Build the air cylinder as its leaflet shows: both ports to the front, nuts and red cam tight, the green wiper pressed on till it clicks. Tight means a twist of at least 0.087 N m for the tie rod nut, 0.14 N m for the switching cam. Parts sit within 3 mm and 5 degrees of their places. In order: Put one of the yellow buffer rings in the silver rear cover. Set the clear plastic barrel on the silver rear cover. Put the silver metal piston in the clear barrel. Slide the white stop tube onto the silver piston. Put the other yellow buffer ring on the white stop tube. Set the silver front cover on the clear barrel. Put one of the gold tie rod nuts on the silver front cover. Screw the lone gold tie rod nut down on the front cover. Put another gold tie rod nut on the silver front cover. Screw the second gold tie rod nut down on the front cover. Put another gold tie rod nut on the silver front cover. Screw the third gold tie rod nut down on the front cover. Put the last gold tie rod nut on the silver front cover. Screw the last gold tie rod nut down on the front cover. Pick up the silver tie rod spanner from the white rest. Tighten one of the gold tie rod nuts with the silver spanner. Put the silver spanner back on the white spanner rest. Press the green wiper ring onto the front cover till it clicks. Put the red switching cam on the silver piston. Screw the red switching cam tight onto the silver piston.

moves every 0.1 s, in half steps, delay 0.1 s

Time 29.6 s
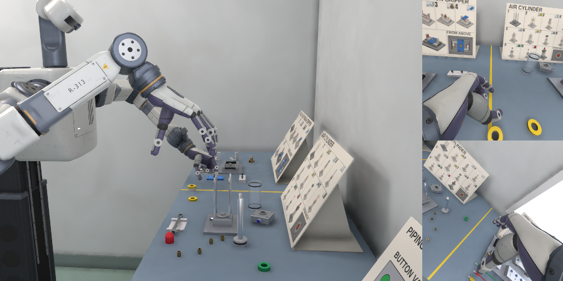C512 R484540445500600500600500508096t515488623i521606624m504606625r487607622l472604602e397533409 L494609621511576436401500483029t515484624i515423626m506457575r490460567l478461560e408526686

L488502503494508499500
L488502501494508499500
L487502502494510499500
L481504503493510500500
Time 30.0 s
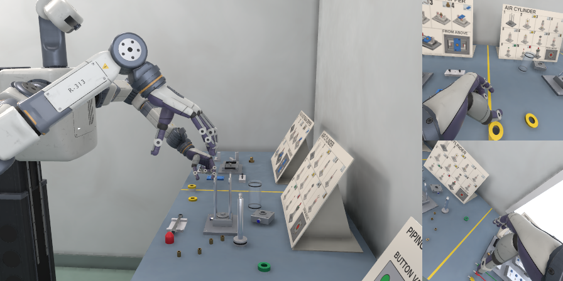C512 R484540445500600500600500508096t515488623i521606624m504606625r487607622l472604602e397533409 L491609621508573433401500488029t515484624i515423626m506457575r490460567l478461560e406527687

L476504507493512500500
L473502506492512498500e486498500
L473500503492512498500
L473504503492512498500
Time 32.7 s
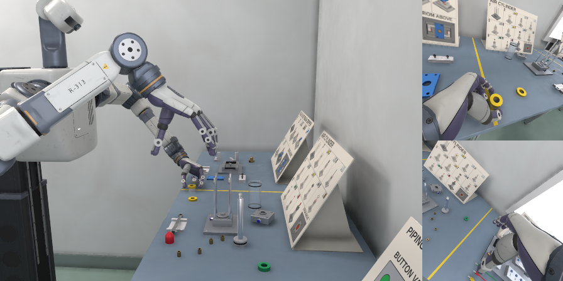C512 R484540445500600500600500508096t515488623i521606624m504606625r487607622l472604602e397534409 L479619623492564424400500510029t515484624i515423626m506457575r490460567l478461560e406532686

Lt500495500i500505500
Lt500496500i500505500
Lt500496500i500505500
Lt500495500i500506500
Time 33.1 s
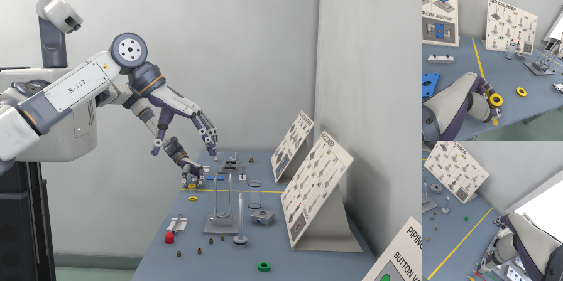C512 R484540445500600500600500508096t515488623i521606624m504606625r487607622l472604602e397534409 L479619623492564424400500510019t515477625i515430626m506457575r490460567l478461560e406532686

Lt500498499i500502499m500500499
Lt500494498i500506498m500500498r500500498l501500498
Lm500500497r500500497l501500497
L500498500i501507499m500500497r500500497
L500494500t501494499m500500497r500500497l500500497
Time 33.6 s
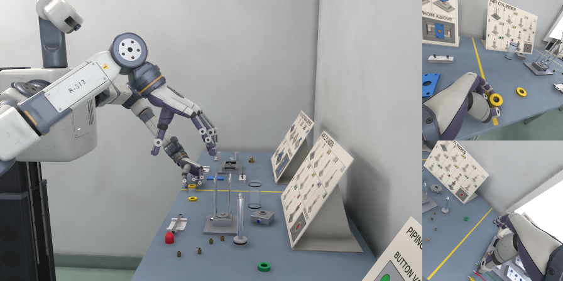C512 R484540445500600500600500508096t515488623i521606624m504606625r487607622l472604602e397534409 L479619623492564424400500510017t515476624i515432625m506456572r490460564l479461558e405532686

L500490500m500500497r500500497
L500482500t501493499m500500497r500500497l500499498
L500472500t500493499m500500497r500500497l501499498
L500468500m500500497
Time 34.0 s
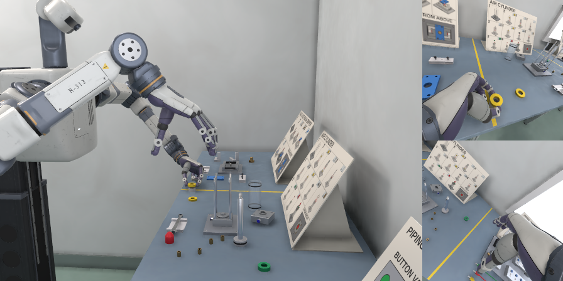C512 R484540445500600500600500508096t515488623i521606624m504606625r487607622l472604602e397534409 L479615623492564424400500510017t515476624i516432626m506456568r490460560l479460554e404530687

L500470500m500500497r500499498l500499498
L500480500
hold
Lt501493499m500499499r500499499
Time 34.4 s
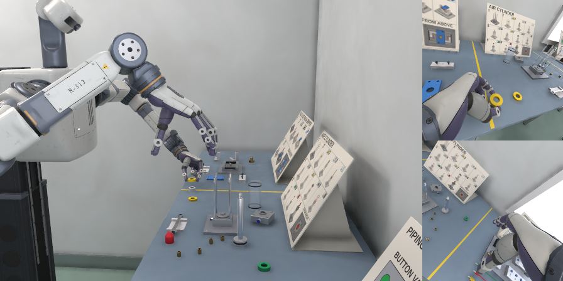C512 R484540445500600500600500508096t515488623i521606624m504606625r487607622l472604602e397534409 L478611623492564424400500510017t515476624i515432626m506456565r490459558l479459553e403527687

hold
hold
hold
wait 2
L503494491
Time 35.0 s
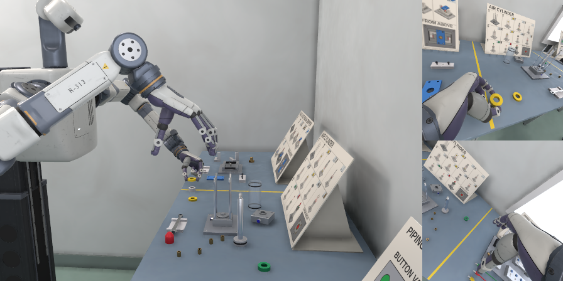C512 R484540445500600500600500508096t515488623i521606624m504606625r487607622l472604602e397534409 L479611623492564424400500510017t515476624i515432626m506455564r490458558l479459552e403527687

L508488476
L517474450499498498500
L523464430
L527458417500498500500
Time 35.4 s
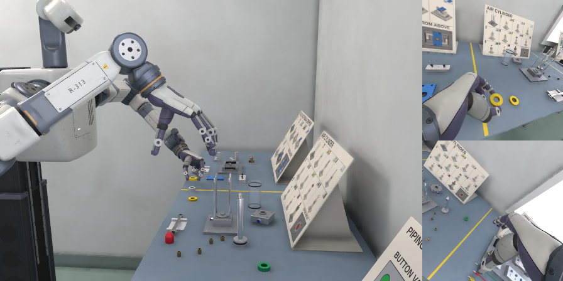C512 R484540445500600500600500508096t515488623i521606624m504606625r487607622l472604602e397534409 L481608617493564423400500509017t515476624i515432626m506455564r490458558l479459552e404528687

L529458414
L526462423500498500500
L521468438
L516476451
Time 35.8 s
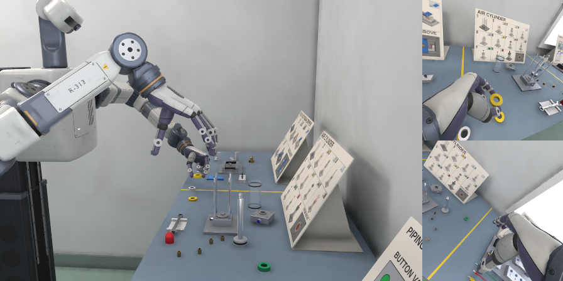C512 R484540445500600500600500508096t515488623i521606624m504606625r487607622l472604602e397534409 L486600601494564424400500508017t515476624i515432626m506455564r490458558l479459552e410530686

L515478457500498500500
L513478458
L519472449497498499500
L522468435498498501500
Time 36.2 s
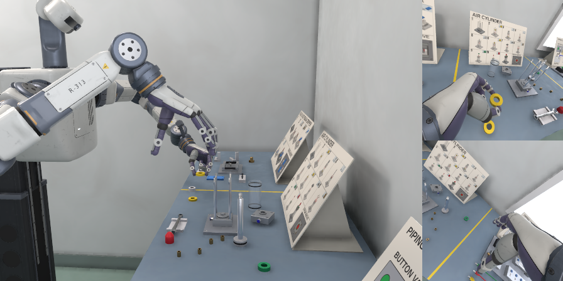C512 R484540445500600500600500508096t515488623i521606624m504606625r487607622l472604602e397534409 L489595592495564423400500507017t515476624i515432626m506455564r490458558l479459552e419525683

L526462423500498500500e581454466
L531454412502498499500e589454453
L531452402500496500500e587466447
L534448396e587466443
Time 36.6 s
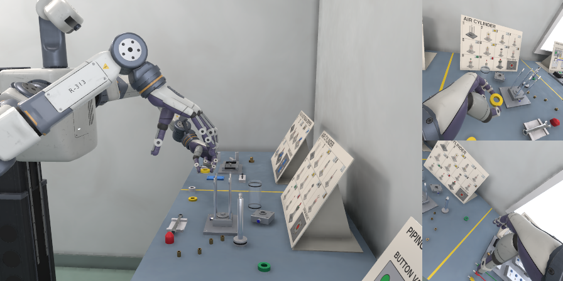C512 R484540445500600500600500508096t515488623i521606624m504606625r487607622l472604602e397534409 L495587576496563423400501506017t515476624i515432626m506455564r490458558l479459552e435517675

L536448395e580478440
L536446395500498500500e573484440
L534448396500496500500e570490435
L534448396e566498432
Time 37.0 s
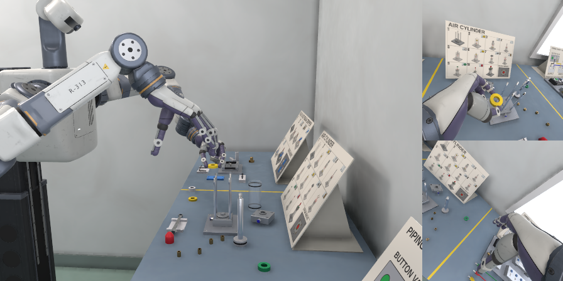C512 R484540445500600500600500508096t515488623i521606624m504606625r487607622l472604602e397534409 L501577556497564423400500504017t515476624i515432626m506455564r490458558l479459552e450513663

L533454401e558500435
L527468417500498500500e548500439
L520484439e536498452
L513498465e522504471
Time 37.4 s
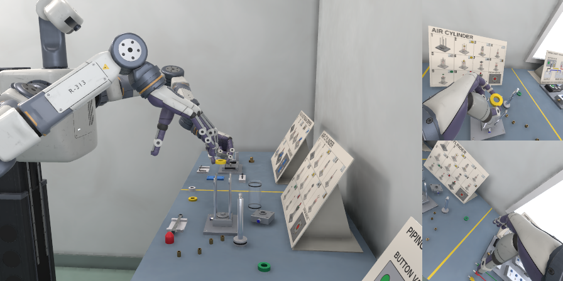C512 R484540445500600500600500508096t515488623i521606624m504606625r487607622l472604602e398534409 L507571540498564423400500503017t515476624i515432626m506455564r490458558l479459552e460513651

L504508485e512508482
hold
L500504500
hold
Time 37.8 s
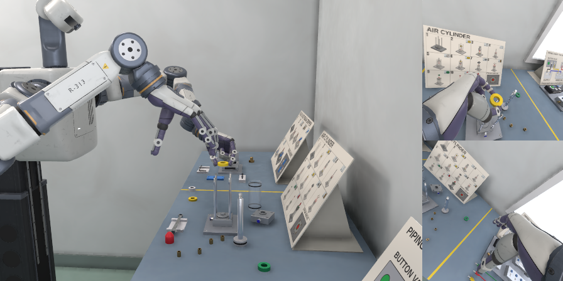C512 R484540445500600500600500508096t515488623i521606624m504606625r487607622l472604602e397533409 L507572538498564423400500503017t515476624i515432626m506455564r490458558l479459552e461513649

hold
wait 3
L500502500
L500506500
L500516500498498501500
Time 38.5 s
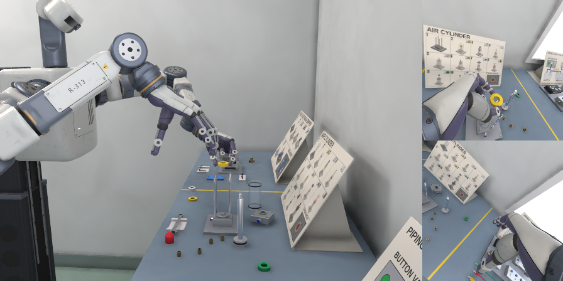C512 R484540445500600500600500508096t515488623i521606624m504606625r487607622l472604602e397533409 L507572538498564423400501503017t515476624i515432626m506455564r490458558l479459552e461514649

L498526501
L498540501
L500550500
L500564500e502554496
